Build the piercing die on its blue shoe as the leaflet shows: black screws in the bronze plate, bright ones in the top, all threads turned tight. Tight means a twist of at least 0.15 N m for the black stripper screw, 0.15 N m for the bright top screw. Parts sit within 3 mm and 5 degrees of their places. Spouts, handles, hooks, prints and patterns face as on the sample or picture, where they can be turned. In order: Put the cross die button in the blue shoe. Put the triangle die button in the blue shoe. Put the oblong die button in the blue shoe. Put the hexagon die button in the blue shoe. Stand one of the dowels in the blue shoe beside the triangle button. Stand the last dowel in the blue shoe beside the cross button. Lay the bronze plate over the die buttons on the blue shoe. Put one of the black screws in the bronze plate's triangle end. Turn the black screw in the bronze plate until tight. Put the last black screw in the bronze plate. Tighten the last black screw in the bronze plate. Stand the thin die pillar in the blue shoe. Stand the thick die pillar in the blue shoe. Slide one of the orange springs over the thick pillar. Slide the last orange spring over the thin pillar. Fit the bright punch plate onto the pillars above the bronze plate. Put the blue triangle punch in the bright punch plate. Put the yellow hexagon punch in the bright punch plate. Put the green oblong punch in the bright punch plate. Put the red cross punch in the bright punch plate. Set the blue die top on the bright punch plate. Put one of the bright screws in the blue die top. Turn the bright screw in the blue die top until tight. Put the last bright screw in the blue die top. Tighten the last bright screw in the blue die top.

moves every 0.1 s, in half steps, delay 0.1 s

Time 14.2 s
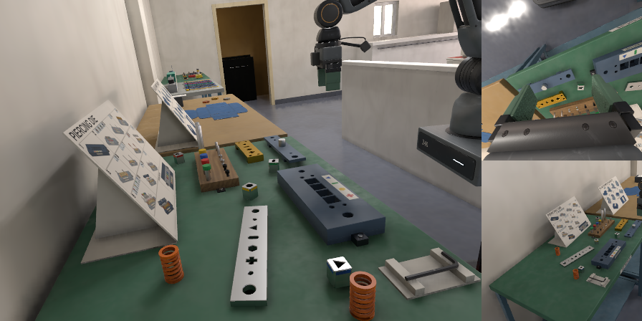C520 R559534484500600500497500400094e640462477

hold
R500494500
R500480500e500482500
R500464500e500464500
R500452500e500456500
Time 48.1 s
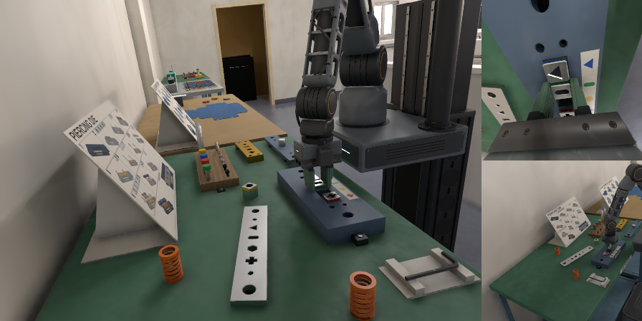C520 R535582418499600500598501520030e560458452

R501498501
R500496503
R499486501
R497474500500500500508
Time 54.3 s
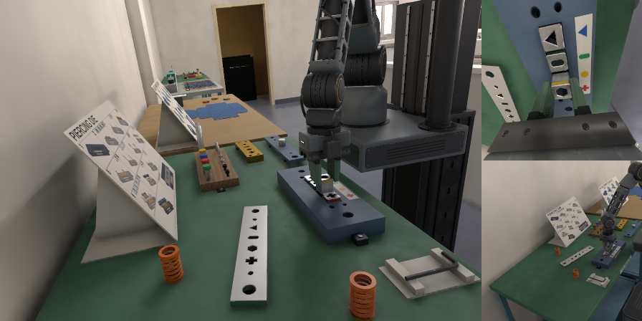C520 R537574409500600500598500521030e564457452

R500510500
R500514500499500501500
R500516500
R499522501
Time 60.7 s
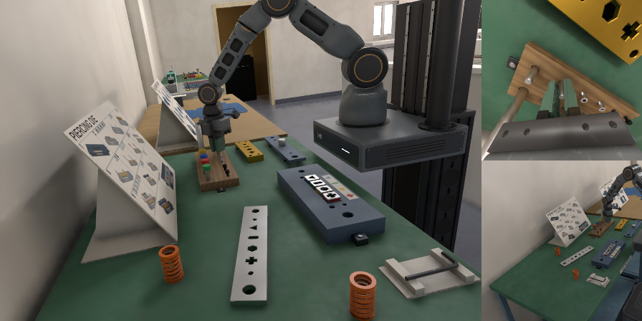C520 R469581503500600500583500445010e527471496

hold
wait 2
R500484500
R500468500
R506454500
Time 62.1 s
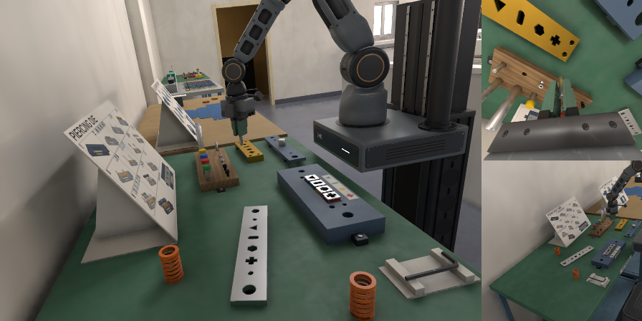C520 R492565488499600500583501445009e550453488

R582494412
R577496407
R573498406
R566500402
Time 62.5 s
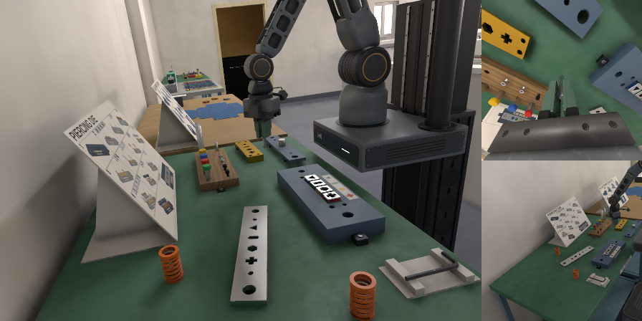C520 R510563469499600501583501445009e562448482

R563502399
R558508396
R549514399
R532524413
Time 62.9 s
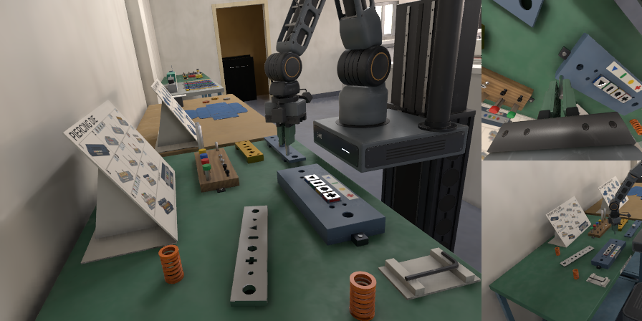C520 R523564448499600501583501445009e567447476

R518530429
R508532459
R502528484
R499516499
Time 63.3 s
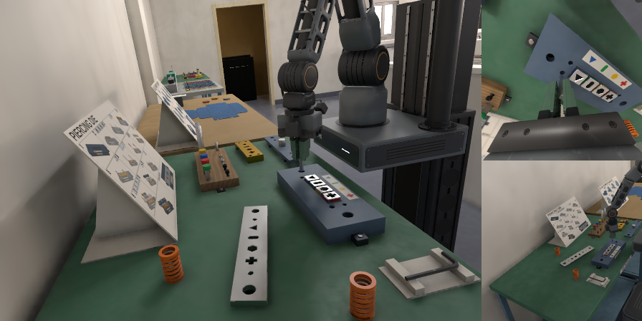C520 R528570434500600501583501445009e564450467

hold
hold
hold
R499502499
R499504499500498500500
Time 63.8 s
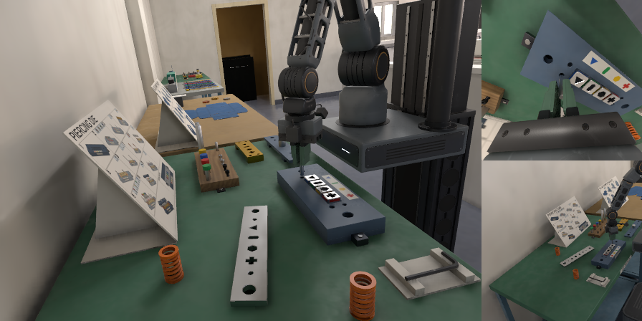C520 R528572433500600500583500445009e562451466

R499508499
R500510500
R501514501
R501518501
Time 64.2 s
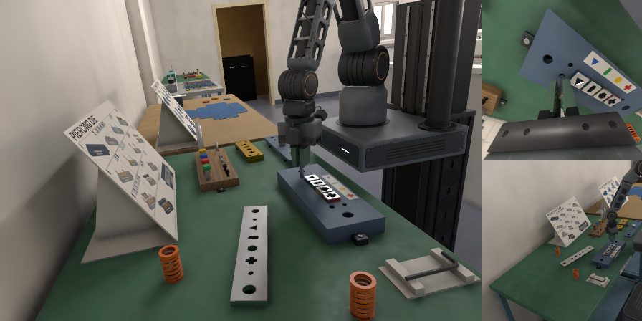C520 R528574433500600500584500446009e561452464

R500520500
R500528500
R500530500
R501534501
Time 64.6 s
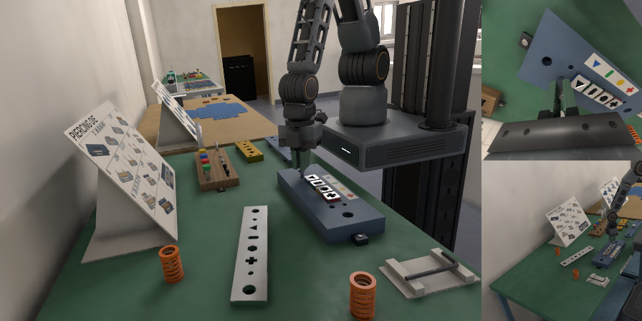C520 R528575433499600500584500446009e560453463

R501540501
R503540503
R503538503
R503536503
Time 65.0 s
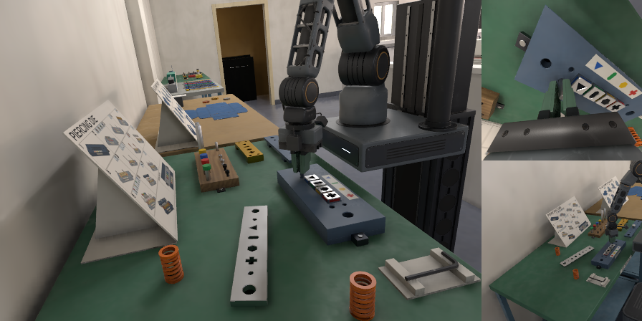C520 R528578433499600499584501446009e558454462

R503532503
hold
hold
hold
R501512501
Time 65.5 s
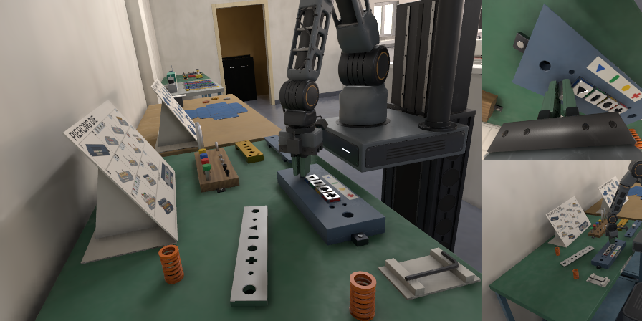C520 R528579433499600499584501446009e557455461

R500502500501500499510
R500500500
hold
hold
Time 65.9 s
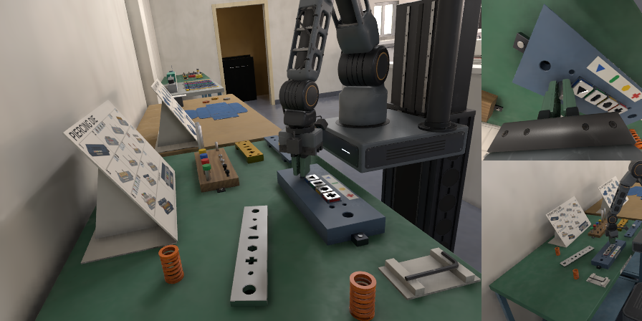C520 R528579433499600500584501446012e558455461

hold
hold
R500498500
R500486500
R500474500
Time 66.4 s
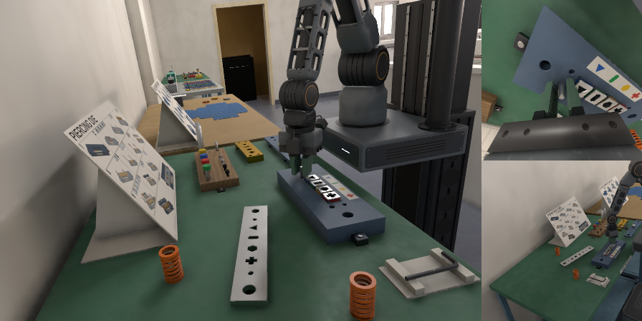C520 R528579433500600500584500446019e558455461

R501470501
R501476501501500499500
R500486500
hold
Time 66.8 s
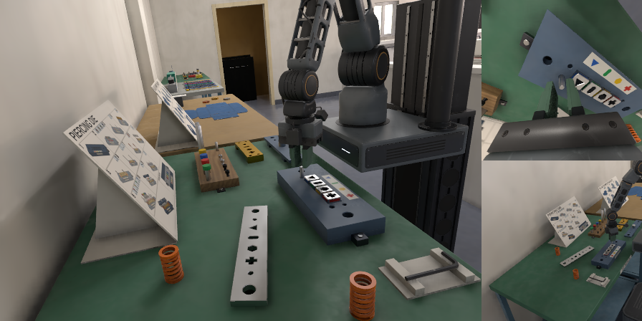C520 R528573433500600501584500446019e561452465

hold
R501502501500500500481
hold
hold
hold
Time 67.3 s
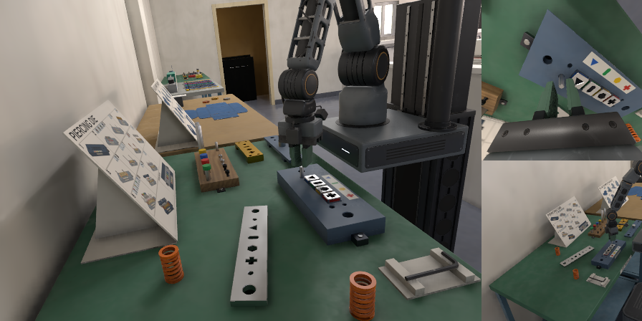C520 R528573433500600501584500446014e562452465

hold
hold
hold
R500508500
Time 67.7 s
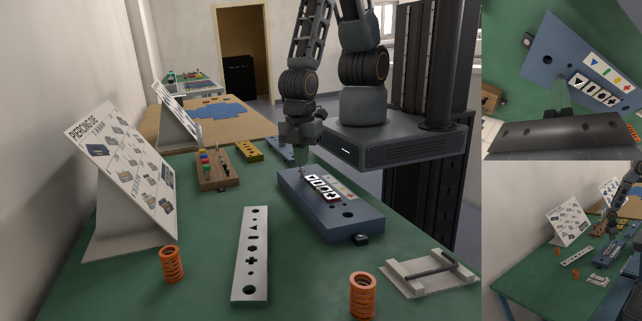C520 R528573433500600501584500446000e562452465

R500516500
R500518500
R501520501
R501528501
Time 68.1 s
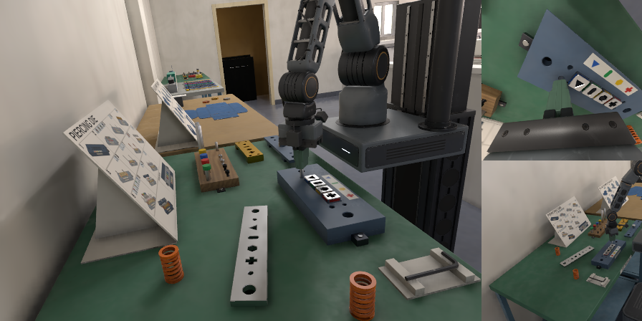C520 R528574433500600501584500446000e560453464

R501534501
R501534501
hold
hold
R500516500
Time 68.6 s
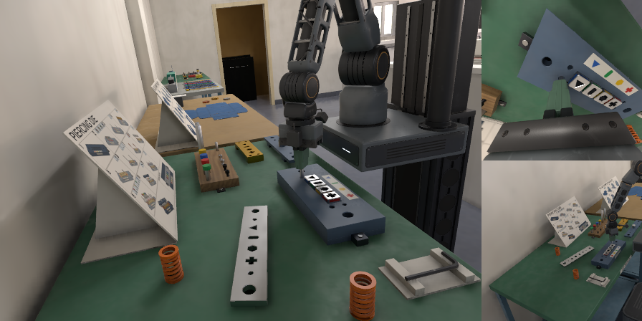C520 R528574433499600500584501445000e560453464

R500500500500500500500
R500486500
R496472504500500500522
R480464525500500500500
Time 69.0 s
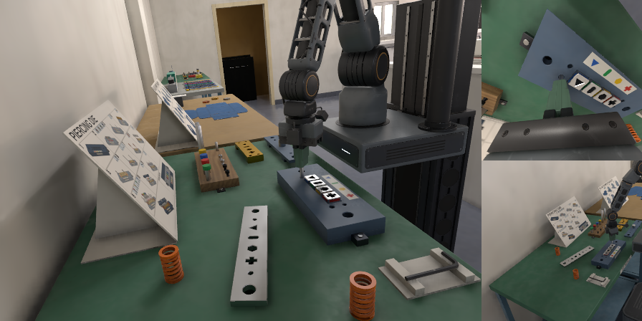C520 R528572433499600500584501446000e562452465

R461464549
R445472573
R434480587
R428488593
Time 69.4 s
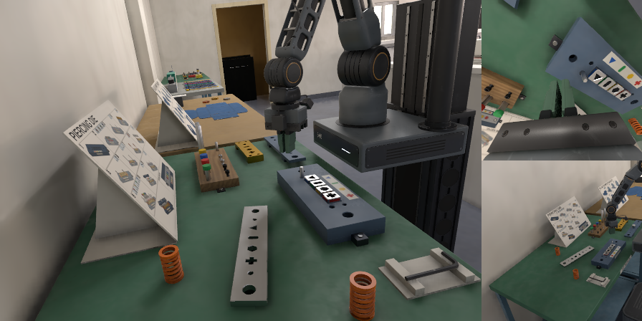C520 R517565448500600500584500446015e563449475

R427492594
R428496595
R428496595
R428498595
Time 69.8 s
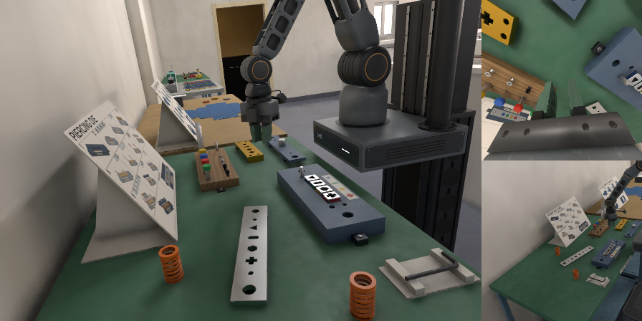C520 R504564465500600500584500445022e558450480

R428500595
R427502597
R427502594
R427504594501500499500
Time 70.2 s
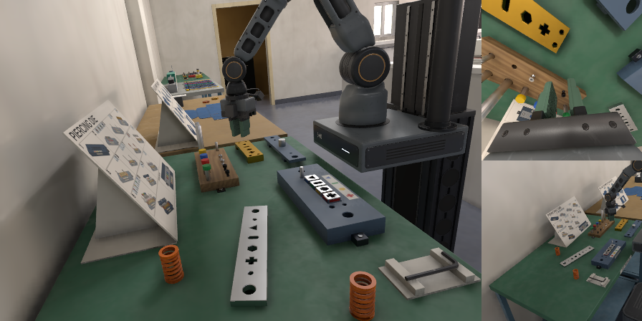C520 R488564486500600500584500445022e549453487

R428506595
R430510594
R433516588
R446526570
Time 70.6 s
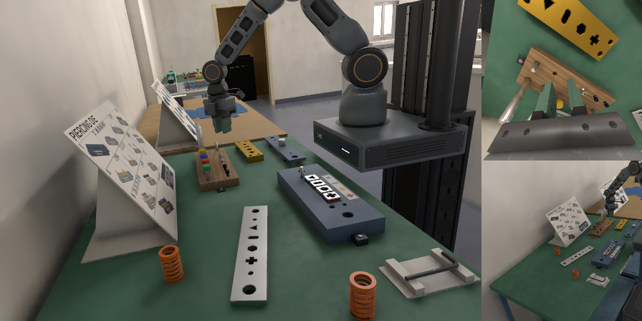C520 R473565506501600500584499445022e539460495

R460536550
R479534527
R491528508501500501500
R497516500
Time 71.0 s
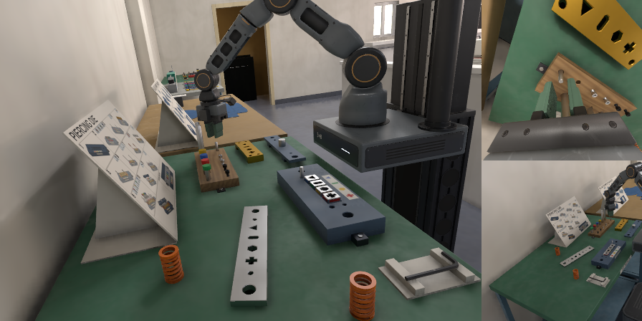C520 R466572515501600500584499445022e531468501

hold
hold
hold
R500506500
R501516501
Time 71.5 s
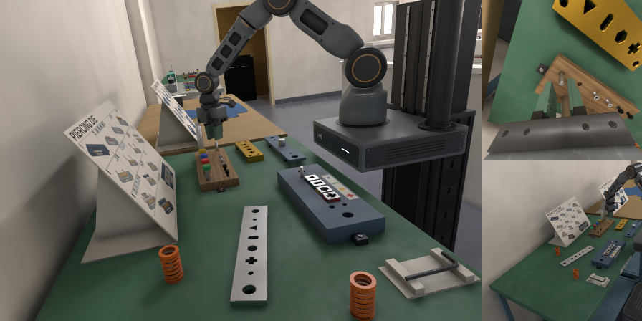C520 R466573515500600500584500445022e530469501

R501528501
R500532500
R500526500
R500518500
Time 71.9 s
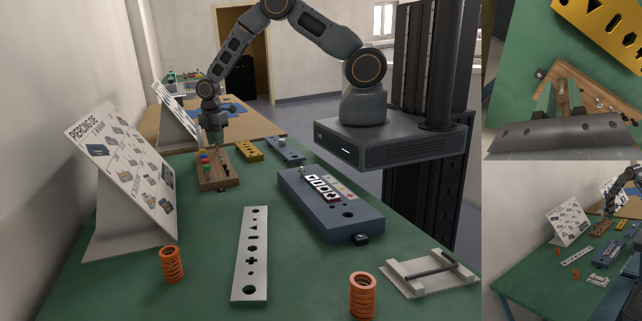C520 R466579515500600500584500445022e527472502

R500508500
hold
hold
R500500500500500500478
hold
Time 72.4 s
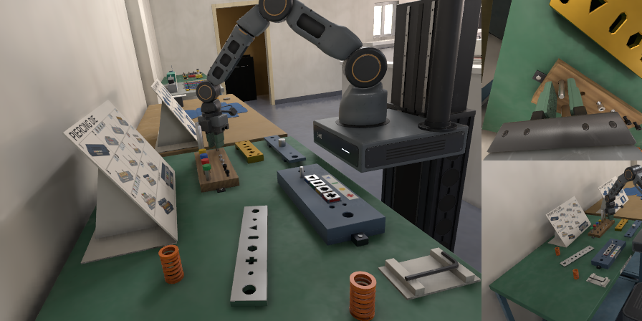C520 R466580515500600500584500445022e526473502

hold
hold
hold
hold
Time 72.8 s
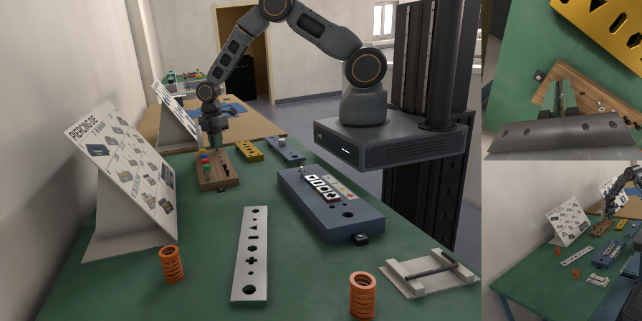C520 R466580515500600500584500445009e526473502

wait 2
R500484500
R500464500
R503442497
R506426492
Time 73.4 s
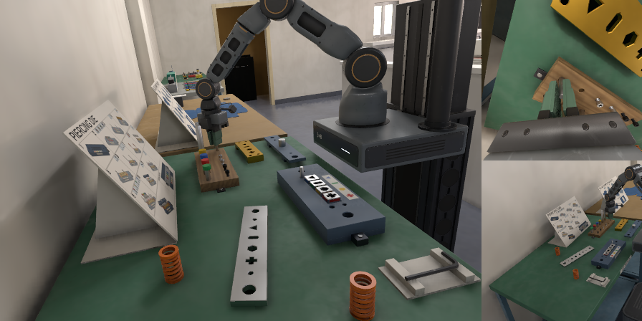C520 R466577515500600500584500445009e528471501

R517414469
R533416442
R548434417
R556456400
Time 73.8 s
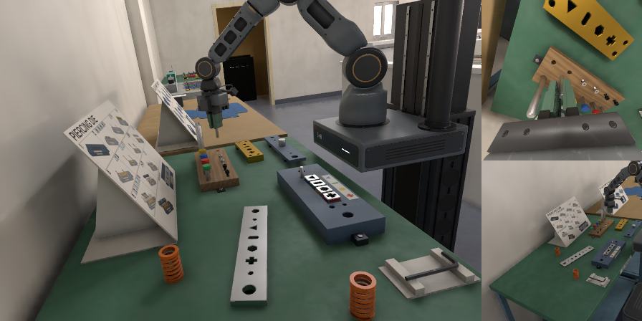C520 R470560509500600501584501445009e538461497

R562476392
R563488390
R565496389
R563500388
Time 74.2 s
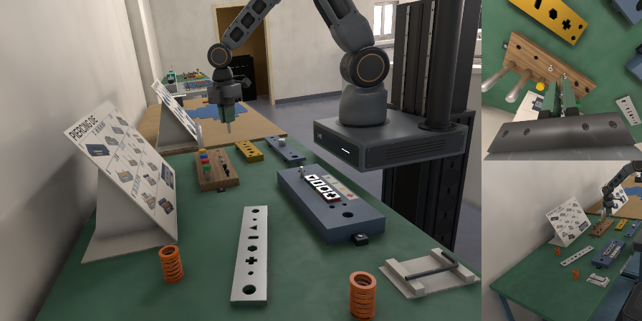C520 R483553487500600501584501445009e551452488

R565504386
R565508386
R565510389
R563512388
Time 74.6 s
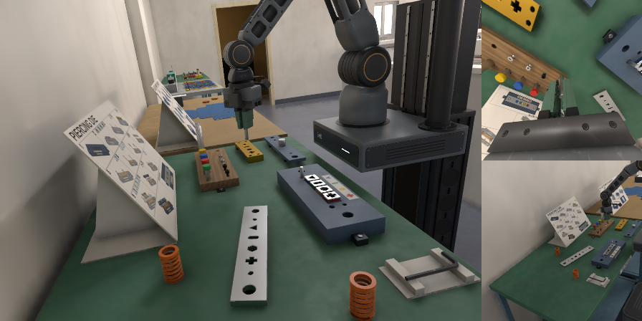C520 R498554459500600501584501445009e560449479

R563514388
R563516388
R563518388
R563518388
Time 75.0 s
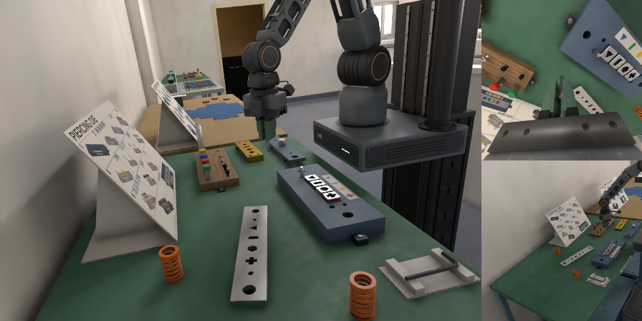C520 R512556436500600501584501445009e563450470

R563520388
R565522389
R563524390
R562528392
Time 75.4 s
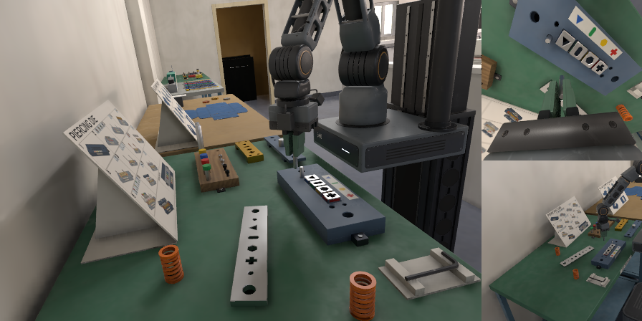C520 R524560415500600501584501445009e564452462

R553534406
R542540425
R524538456
R510532482
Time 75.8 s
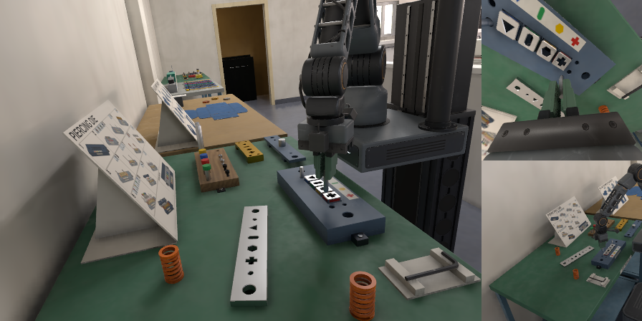C520 R536567395500600501584501445009e565459449

R500518497
hold
R500502500
hold
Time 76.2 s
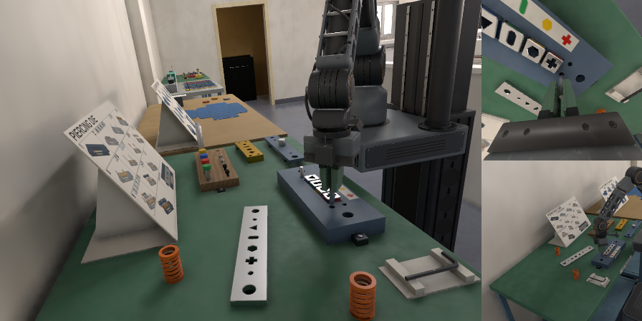C520 R537571393500600500584500445009e564461445

hold
hold
R499502501
R499504501499500501500
R500508500
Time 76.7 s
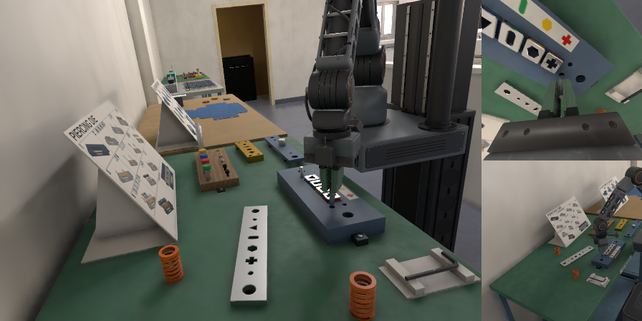C520 R537571393500600500584500445009e564461445

R500512500
R500516500
R500518500
R501522501
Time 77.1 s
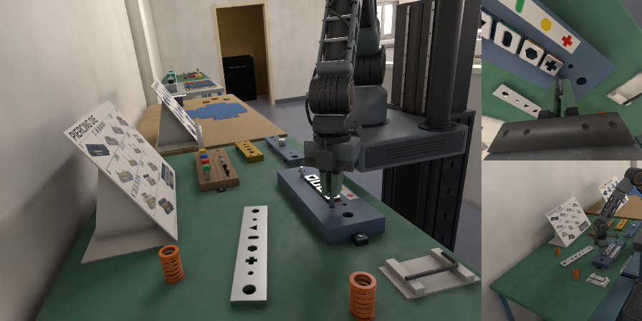C520 R537574393499600500584501445009e563462444

R501530501
R500534503
R500536503
R501542504
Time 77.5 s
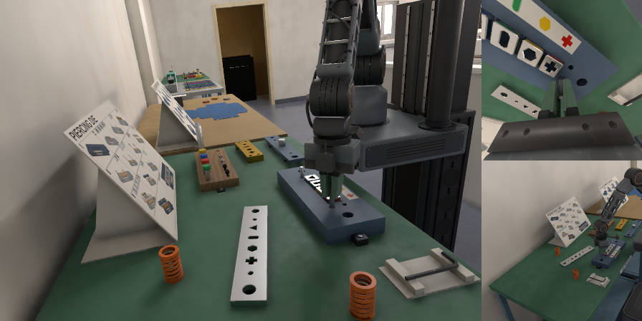C520 R537575393499600499584500446009e563463443

R501546504
R503546506
R503544506
R503540506
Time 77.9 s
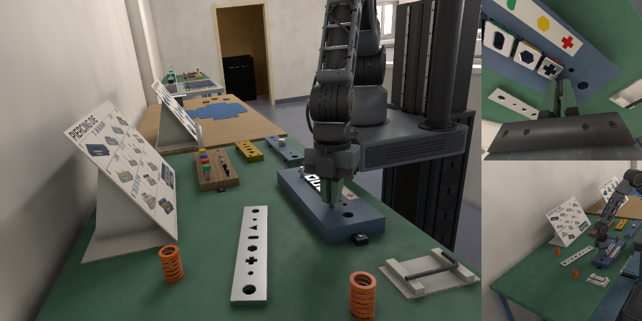C520 R537578392498600498584500445009e562464442

hold
hold
hold
R500516503
R499502501503500497510
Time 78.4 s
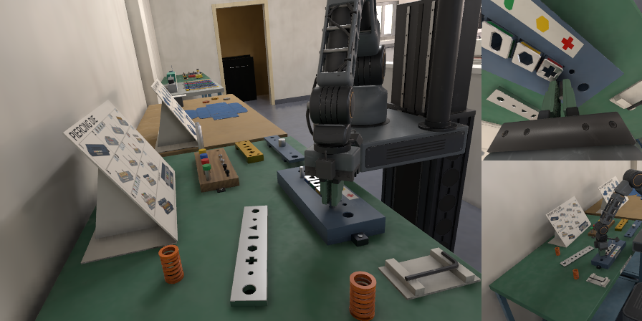C520 R537579392499600499584500446009e562464442

R500500500
hold
hold
hold
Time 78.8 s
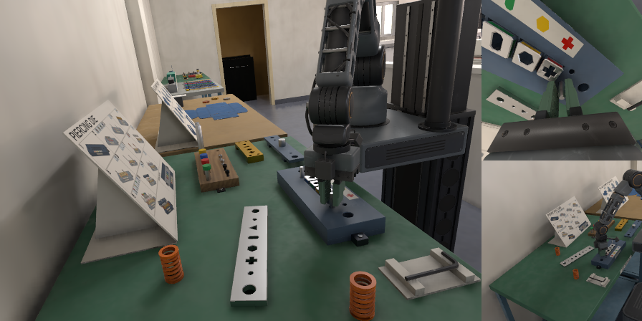C520 R537579392499600499584500446018e562465442

hold
R499496501
R499486501
R501476501
R501474501
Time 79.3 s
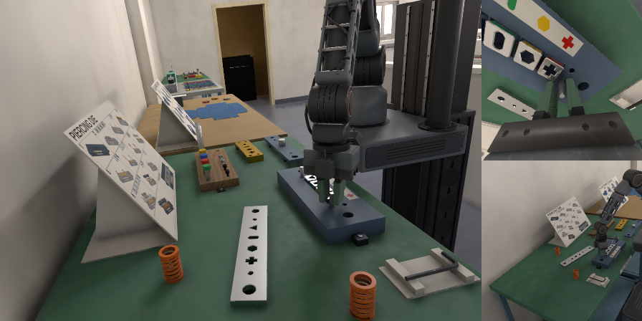C520 R536576393500600500584500445019e563463443

R500476500
R500486500
hold
R500500500
